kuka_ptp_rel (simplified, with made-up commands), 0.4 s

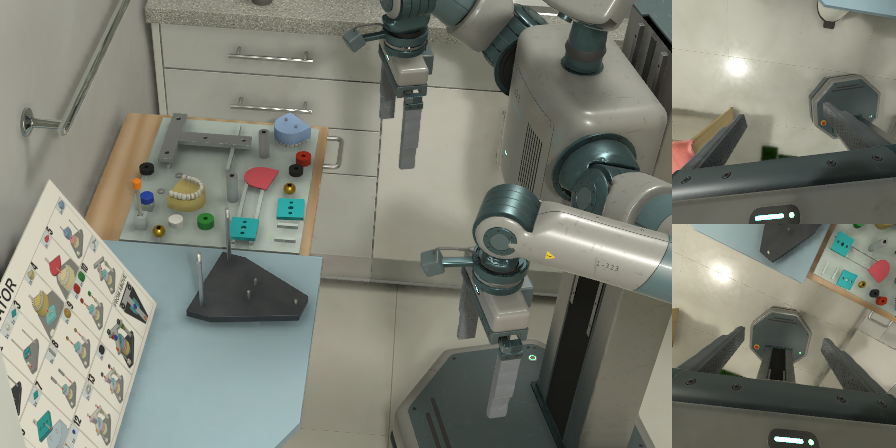R joints 124 15 -81 117 -53 90 -75, 361 20 300, 0 0 -100, 0 -100 0, 128. L joints 18 114 1 123 120 -93 30, 354 488 253, 0 0 -100, 0 -100 0, 128. Torso joints 607. Base. Camera 758 1379 1319, -16 -74 -65, -98 19 3

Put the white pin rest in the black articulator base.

R: PTP_REL {A1 -1.81, A2 3.29, A3 -0.52, A4 -3.88, A5 -1.67, A6 4.10, A7 -5.79}
